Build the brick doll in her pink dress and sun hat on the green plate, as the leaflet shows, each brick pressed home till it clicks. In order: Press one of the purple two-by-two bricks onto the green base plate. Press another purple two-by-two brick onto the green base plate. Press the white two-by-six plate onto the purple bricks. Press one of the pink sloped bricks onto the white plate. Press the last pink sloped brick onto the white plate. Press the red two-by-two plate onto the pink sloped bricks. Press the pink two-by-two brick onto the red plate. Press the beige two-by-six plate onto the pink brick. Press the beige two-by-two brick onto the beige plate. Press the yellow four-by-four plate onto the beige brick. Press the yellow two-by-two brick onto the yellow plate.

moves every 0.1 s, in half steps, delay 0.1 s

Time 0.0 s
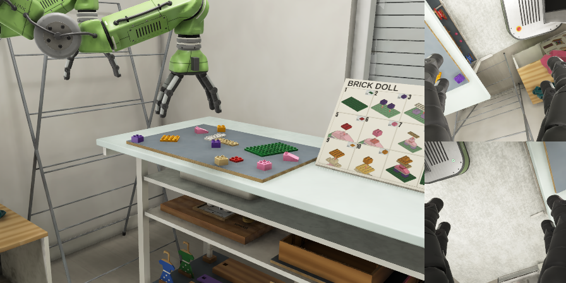C514 R485546527500600506592498539126t518426647i518574647m482574647r482426647e414503499 L409532586504600498406503466126t518574647i518426647m482426647r482574647e337501573

R498502499 L498502499
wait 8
R500502500 Lt500499500i500501500m500501500r500499500
R506502506496498499500t500506500i500494500m500494500r500506500 L499504504501500503500t500494500i500506500m500506500r500494500
R514506515490496499500t500512500i500489500m500489500r500511500 L499504508503500505500t500488500i500512500m500512500r500488500
R530520531490492499500t500511500i500489500m500489500r500511500 L499514516504500506500t500489500i500512500m500512500r500488500
R544536544494488498500t500509499i500489499m500489499r500511499 L500526525503498503500t500491500i500511500m500511500r500489500
R555556556504484489500t500506500i500489500m500489500r500511500 L499548534504498495500t500494500i500511500m500511500r500489500
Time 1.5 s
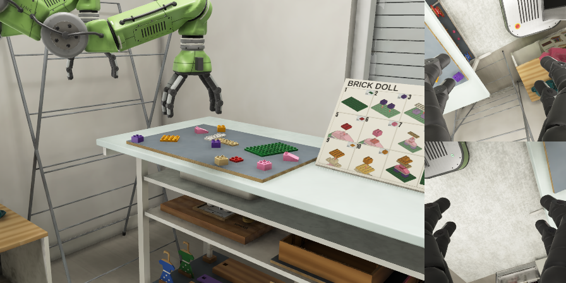C514 R489549532500600500590500543109t518438647i518562647m482562647r482438647e422504503 L409533588501600500406501466108t518562647i518438647m482438647r482562647e339501573

R559574562511482474500t500505500i500489500m500489500r500511500 L497566539504498489500t500495500i500511500m500511500r500489500
R554580558517484461500t500506500i500488500m500488500r500512500 L493578540504498487500t500495500i500511500m500511500r500489500
R544574551522486455500t500507500i500489500m500489500r500511500e481534494 L492582537506498489500t500493500i500511498m500511498r500489498e479552487
R528556535522490459500t500508500i500489500m500489500r500511500 L488584536508500490500t500492499i500511493m500511493r500489493
R516538522518494466500t500508500i500488500m500488500r500512500 L488584536508500488500t500491499i500512488m500512488r500488488
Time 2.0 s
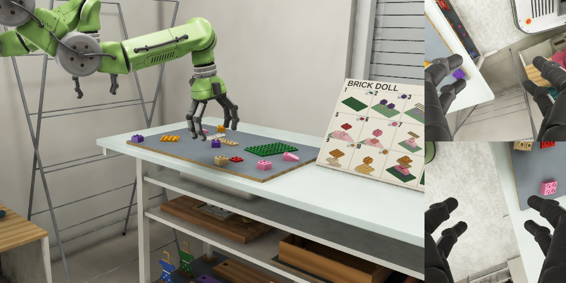C514 R504567546524596512580473554082t518448647i518546647m482546647r482454647e419515503 L409551598509600503407509464082t518553647i518455646m482455646r482545646e334516570

R508518509511498479500t500508500i500488500m500488500r500512500 L487584533513498481500t500491498i500512486m500512486r500488486
Rt500509500i500489500m500489500r500511500 L489578528515498475500t500491494i500511490m500511490r500489490
Rt500509500i500495500m500495500r500505500 L492560518515498475500t500491491i500506495m500506495r500495495
R498502499t500510500i500496500m500496500r500504500e500510500 L494540511511500480500t500490488i500503498m500503498r500497498e468498483
Rt500501500 L494520504506500487500t500489489i500503499m500503499r500496499e474492483
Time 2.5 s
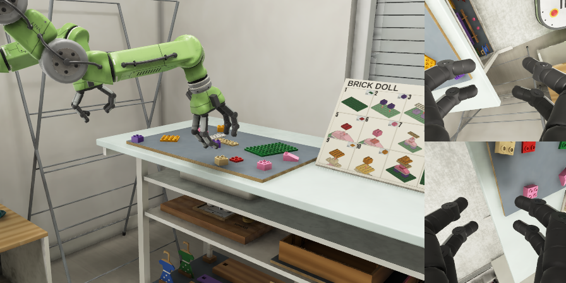C514 R506570548535592518575460553055t518461647i518532647m482532647r482468647e415518501 L407569606526596514411529465051t518538639i518471631m482471631r482529631e322521562

Rt500506499i500487497m500487497r500513497 Lt500491494i500503500m500503500r500497500
Rt500503500i500499500m500499500r500501500 Lt500496500i500503499m500503499r500497499
Rt500505500 Lt500499503i500511496m500511496r500490496
Rt500502500i500502500m500502500r500498500 Lt500503500i500501500m500501500r500499500
Rt500503500i500503500m500503500r500497500 Lt500499497
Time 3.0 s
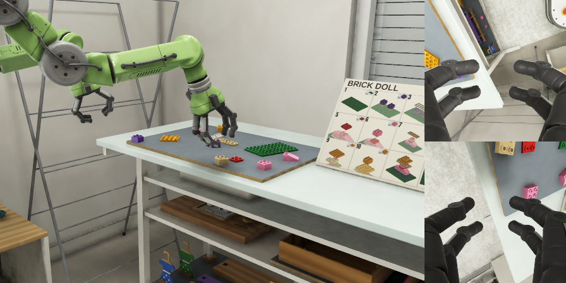C514 R506570548536592519575460553045t518468647i518528647m482528647r482472647e415518501 L407570606529594515412533466034t518528633i518478629m482478629r482522629e320521561

R498502499 Lt500497497i500495502m500495502
L498504499r500503501
hold
hold
hold
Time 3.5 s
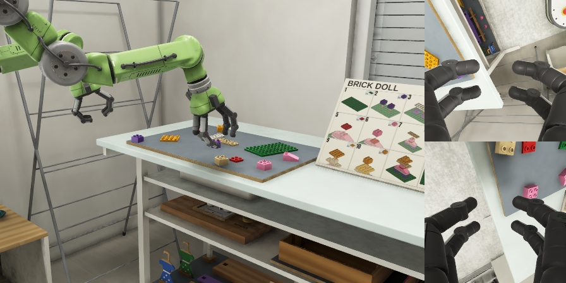C514 R506570548536592519575460553044t518470646i518530646m482530646r482470646e415518501 L406570606529594515412533466036t518526630i518474630m482474630r482526630e320521561

B502499500
B508495498
B517489496
R504506499 B526482493
L509504499 B535476491
B542471490
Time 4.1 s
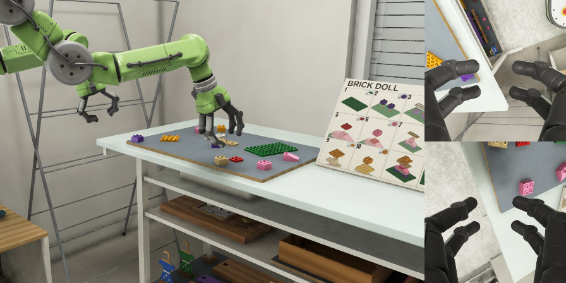C514 R514569547536591518576460552044t518470647i518530646m482530646r482470646e427518501 L416570606530594515412533467036t518526630i518474630m482474630r482526631e333521562

B549468489
B553465487
B556462486
B557461485
B558461486
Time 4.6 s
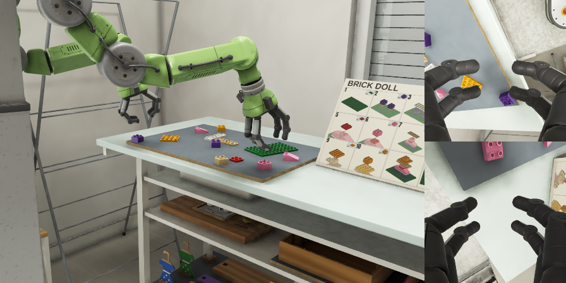C514 R552570541537592516578460548044t518470647i518530646m482530646r482470646e459518500 L456570605530594513410533472036t518526630i518474630m482474630r482526631e368521565

B558461485
B555463486
B550466487
L496502501 B544470490
B539474491
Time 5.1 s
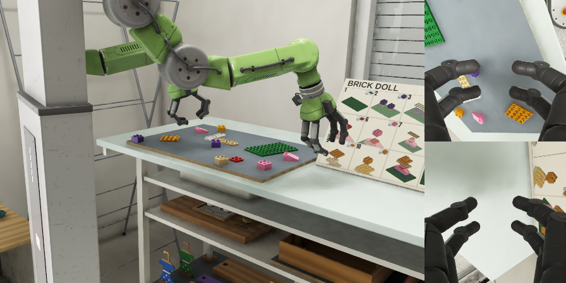C514 R586570534537592514581460544044t518470647i518530646m482530646r482470646e490518496 L494570602531594512409533476036t518526630i518474630m482474630r482526631e402521567

B531480493
B522486494
B512491497
hold
hold
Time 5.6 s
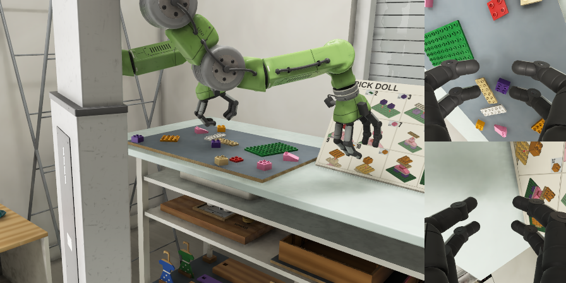C514 R599570530537592514581460543044t518470647i518530646m482530646r482470646e502518495 L507570600531594511408533478036t518526630i518474630m482474630r482526631e415521566

hold
hold
hold
hold
hold
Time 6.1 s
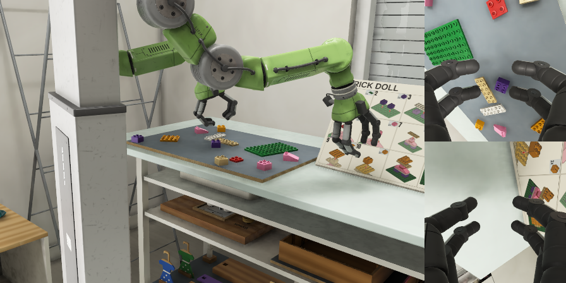C514 R598570531538592514581460543044t518470647i518530646m482530646r482470646e502518495 L507570601531594511408533478036t518526630i518474630m482474630r482526631e416521567

hold
hold
L498502506499506508500
L500502513498514518500
L502506524496524530500
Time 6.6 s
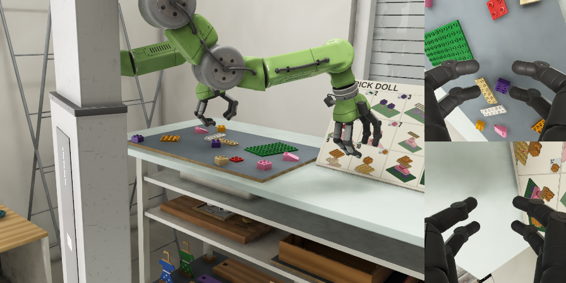C514 R598570530538592514581460543044t518470647i518530646m482530646r482470646e502518495 L507570601528596510406529480036t518526630i518474630m482474630r482526631e420521568

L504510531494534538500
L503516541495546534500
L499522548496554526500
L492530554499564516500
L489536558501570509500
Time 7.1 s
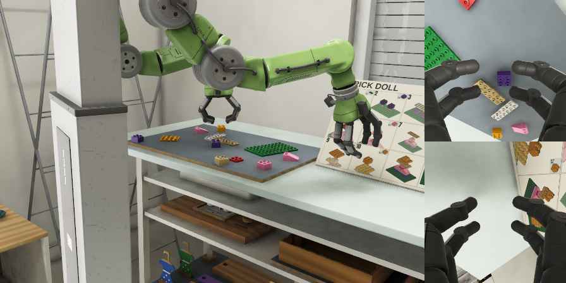C514 R598570531538592514581460543044t518470647i518530646m482530646r482470646e502518495 L506575613502600500403502523036t518526630i518474630m482474630r482526631e438522574

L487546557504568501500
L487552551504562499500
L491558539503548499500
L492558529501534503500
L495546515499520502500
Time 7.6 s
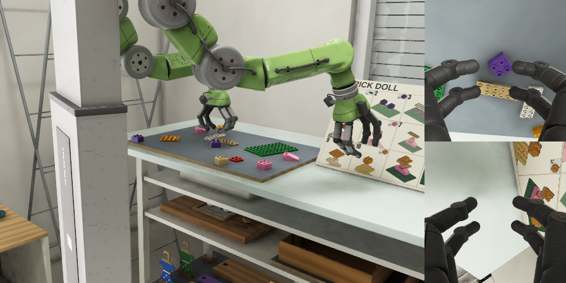C514 R598570531538592514581460543044t518470647i518530646m482530646r482470646e502518495 L504588625501600500425501566036t518526630i518474630m482474630r482526631e443523577

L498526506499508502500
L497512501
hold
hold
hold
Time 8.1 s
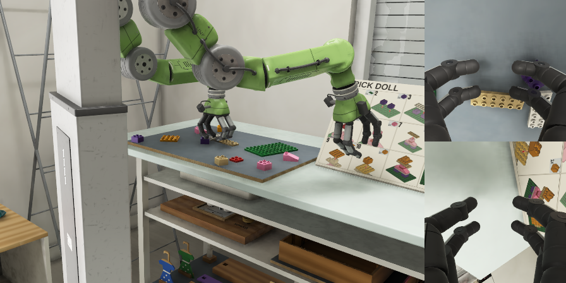C514 R598570531538592514581460543044t518470647i518530646m482530646r482470646e502518495 L503591625500600500427500568036t518526630i518474630m482474630r482526631e443524577

hold
L497490501503500499500
L496476505503502497500
L485466518504502495500
L474466533506502496500
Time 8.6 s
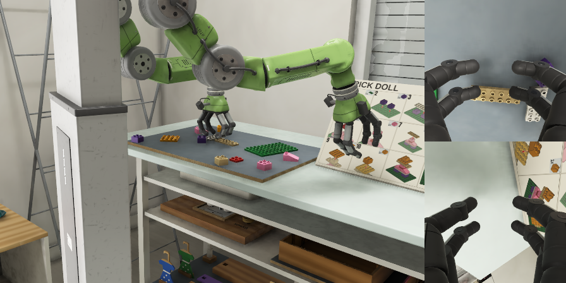C514 R598570531538592514581460543044t518470647i518530646m482530646r482470646e502518495 L502587627502600502428500569036t518526630i518474630m482474630r482526631e442523576

L461482548505502497500
L454502556503504499500
L457524553499504502500
L466538539496502507500
L480534523496500507500
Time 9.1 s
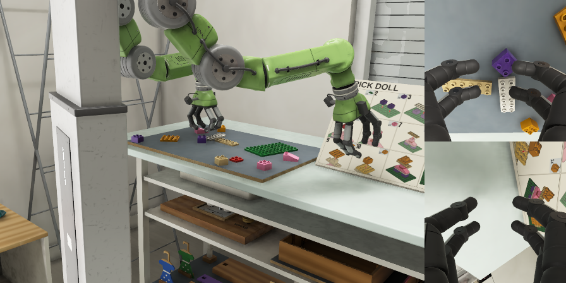C514 R598570531538592514581460543044t518470647i518530646m482530646r482470646e502518495 L492588640502600502429500571036t518526630i518474630m482474630r482526631e444523578

L490524509496500505500
L497512501
hold
hold
hold
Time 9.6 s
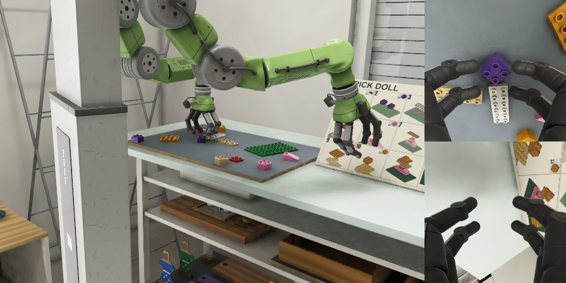C514 R598570531538592514581460543044t518470647i518530646m482530646r482470646e502518495 L491591641500600500429500571036t518526630i518474630m482474630r482526631e445524580

L497512497t500497500i500502500m500502500r500497500
L497522497t500494500i500505500m500505500r500495500
L497524497
L500518500i500505500m500505500r500495500
Li500505500m500505500r500495500
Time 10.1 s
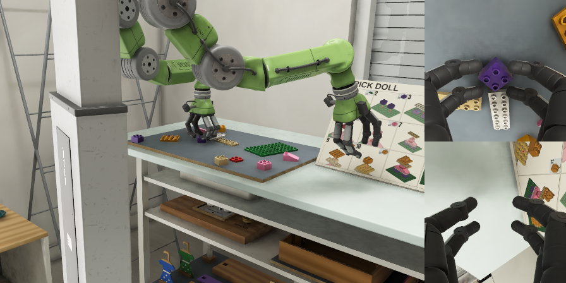C514 R598570531538592514581460543044t518470647i518530646m482530646r482470646e502518495 L491595640500600500429500571025t518520630i518479630m482479630r482521630e445524580

L498504499t500499500i500505500m500505500r500495500
L498502499t500498500i500505500m500505500r500495500
Lt500497500i500505500m500505500r500495500
Lt500496500i500505500m500505500r500495500
Lt500496500i500505500m500505500r500495500
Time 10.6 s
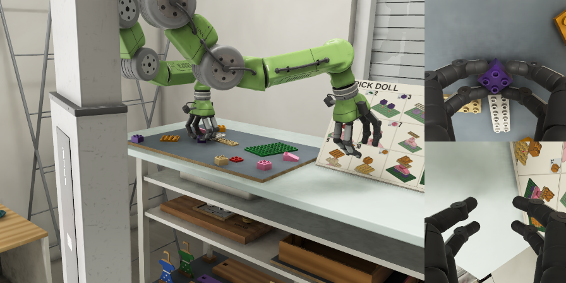C514 R598570531538592514581460543044t518470647i518530646m482530646r482470646e502518495 L491596640500600500429500571015t518517630i518486630m482486630r482514631e445524580

Lt500496500i500505500m500505500r500498500
Lt500496500i500499500m500499500r500500499
Lt500499499i500503498m500503498r500495498
L500500500501500498500t500496497i500509495m500509495r500490495
L503490499503500497500t500494495i500513492m500513492r500487493
